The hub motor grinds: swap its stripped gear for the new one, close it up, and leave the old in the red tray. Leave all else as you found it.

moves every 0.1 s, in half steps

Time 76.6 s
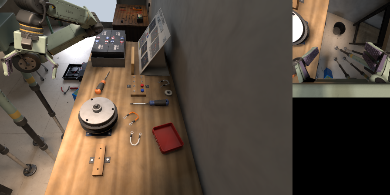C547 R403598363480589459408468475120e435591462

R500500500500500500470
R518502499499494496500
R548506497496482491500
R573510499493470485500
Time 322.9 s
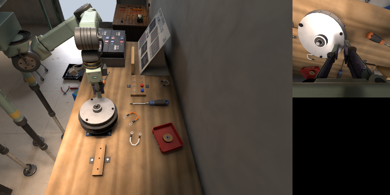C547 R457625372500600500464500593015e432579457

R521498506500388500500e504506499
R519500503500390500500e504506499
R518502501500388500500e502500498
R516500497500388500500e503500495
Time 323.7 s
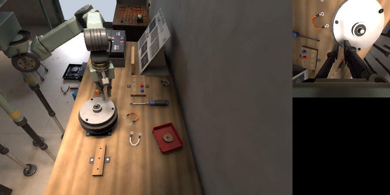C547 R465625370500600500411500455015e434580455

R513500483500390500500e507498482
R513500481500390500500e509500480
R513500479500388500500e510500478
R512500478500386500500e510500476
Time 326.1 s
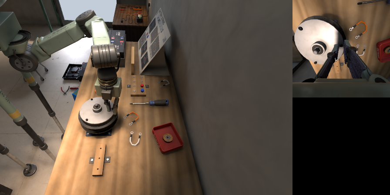C547 R473629355500600500600500494012e440580438

R496500501500550500500
R494500501500594500500
R494500503500614500500
R495500505500616500497
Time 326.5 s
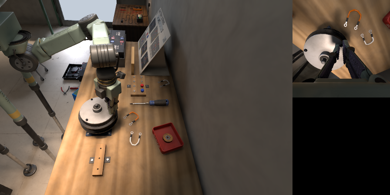C547 R472629355501600500574500433008e441584439

R497500505500618500500e513536504
R497500507500618502500
R499500506500618500500
R499500506500620500500e501504504
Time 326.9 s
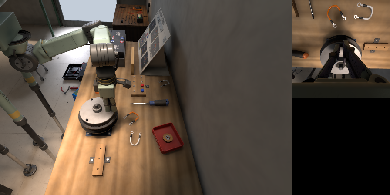C547 R471629357500600500496500400008e444591440

R501500506500618500500
R503498506500620500500
R505498505500620500500e496492503
R505498503500620500500
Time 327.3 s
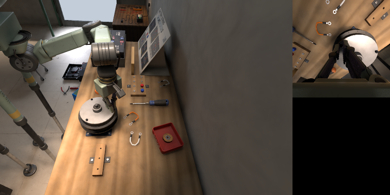C547 R472629358500600500421500439008e444591441

R507498503500618500500e498494500
R506498501500620500500e498492498
R506498501500620498500
R506498499500616498500e501500496
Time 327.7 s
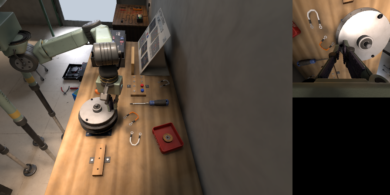C547 R473629358500600500402500522008e443591441

R506498497500618498500e499494496
R505498495500618500500
R505498495500620500500e503504493
R503498493500620500500e499494496
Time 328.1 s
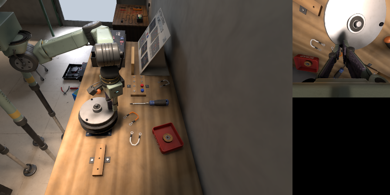C547 R474629357500600500455500589008e444591439

R501498494500620498500
R501498494500618498500e499496496
R499498494500618500500e497492496
R499498494500618500500
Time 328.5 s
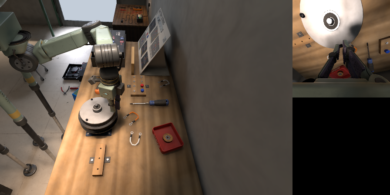C547 R474629356500600500540500592008e444590438

R497498494500620500500
R495498495500610500500
R497498496500570500500
hold
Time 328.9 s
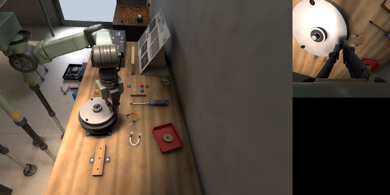C547 R474629355500600500586500550008e445594437

R500498500498504500500
hold
R500498500500500500500
R500498500500492500506
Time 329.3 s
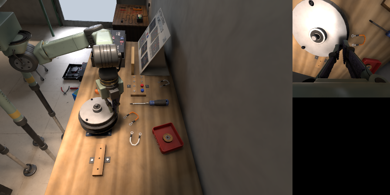C547 R474629355500600500586500550008e445594437

R502498502500450500500
R503498504500404500500
R503500506500384500500
R503500506500382500500
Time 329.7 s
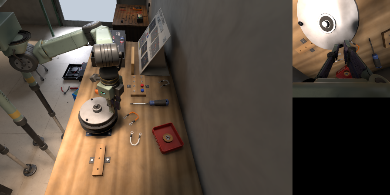C547 R474629356500600500535500594014e444591438

R503500506500382500500
R499500506500380500500
R499500506500378500500
R497500507498380500500e484466511
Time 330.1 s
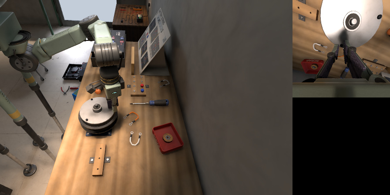C547 R474629357500600500450500587014e442585439

R497500505498378500500
R495500505500378500500e495490505
R494500503500380500500
R494502501500378500500e501504504
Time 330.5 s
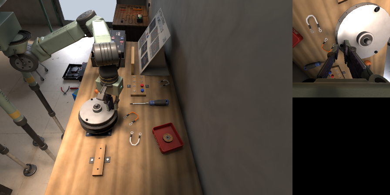C547 R473629358500600500401500514014e440581441

R494498501500378500500e498500502
R494500499498380500500e502508502
R493500497500376500500e500498500
R495500495500380500500e502500498
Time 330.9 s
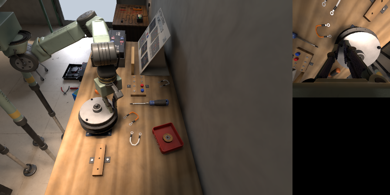C547 R472629358500600500427500432014e440582441

R497500494500378500500e500498498
R497502494500378500500e502504498
R499500494500380500500e501500496
R499498494500380500500e499496494
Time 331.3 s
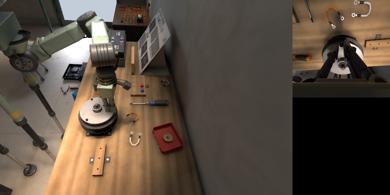C547 R471629356500600500507500400014e440582440

R501498494500380500500e501500494
R503500493500378500500e503502493
R505502495498378500500e505506495
R506500497500380500500
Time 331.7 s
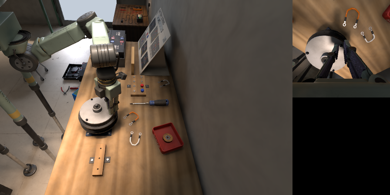C547 R472629355500600500582500443014e440582439

R506500497500378500500
R506498497500386500500e489474494
R504500499500430500500
R502500500500474500500
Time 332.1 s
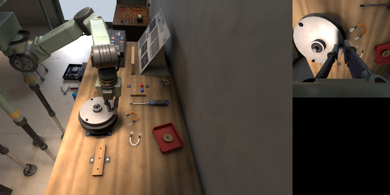C547 R473629355500600500600500505014e439577438

hold
R498500500
R498500500500508500493
R498500500500550500500
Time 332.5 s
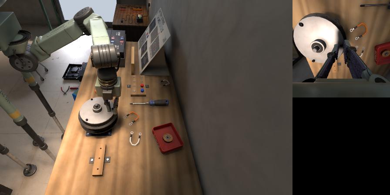C547 R473629355500600500600500499013e439577438

R494500501500596500500
R494502503500616500500
R495502505500618500497
R495502505500620500500
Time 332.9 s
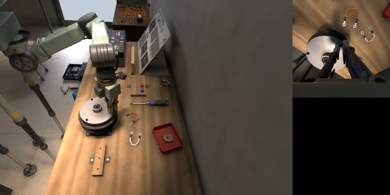C547 R472629355501600500566499425008e441583439

R497502507500622500500
R499502506500622502500e513538504
R499502506500620502500
R501502506500622500500
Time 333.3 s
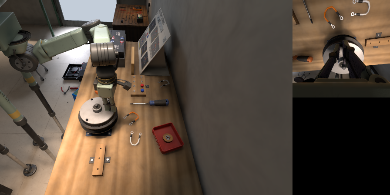C547 R471629357500600500482500402008e443590440

R503502506500620500500e499500504
R503502506500622500500
R505502505500622500500e499498504
R507502503500622500500e498498502
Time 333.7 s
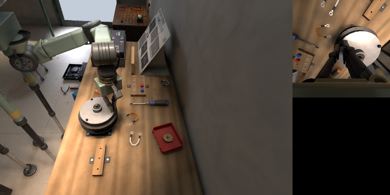C547 R472629358500600500412500452008e443591441

R506502501500620500500
R506502501500622498500e500500500
R506502499500620498500e500496498
R506502497500620500500
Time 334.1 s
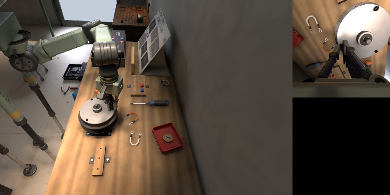C547 R473629358500600499408501539008e443590441

R505502495502624500500e501498494
R503502495500622500500
R503502493500620500500e503506493
R501502494500622500500e499494494
